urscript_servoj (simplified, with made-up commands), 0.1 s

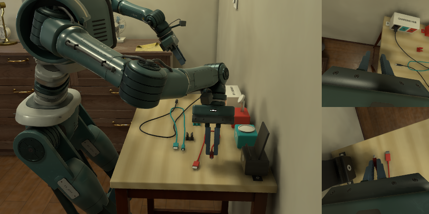R joints 70 39 -88 96 -119 106 153, 453 -262 44, -5 -46 -89, -99 11 0, 9. L joints 85 96 -98 136 -121 55 44, 382 348 136, 53 -6 -85, -10 -100 1, 30. Torso joints 371. Base. Camera 359 -1059 496, -5 92 -38, 100 4 -2
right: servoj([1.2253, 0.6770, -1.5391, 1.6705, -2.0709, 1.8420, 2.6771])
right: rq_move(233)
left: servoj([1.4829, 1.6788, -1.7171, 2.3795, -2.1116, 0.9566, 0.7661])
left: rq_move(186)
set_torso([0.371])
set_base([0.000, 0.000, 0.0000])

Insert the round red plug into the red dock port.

right: servoj([1.2564, 0.6406, -1.5580, 1.7141, -2.0908, 1.8550, 2.5909])
right: rq_move(255)
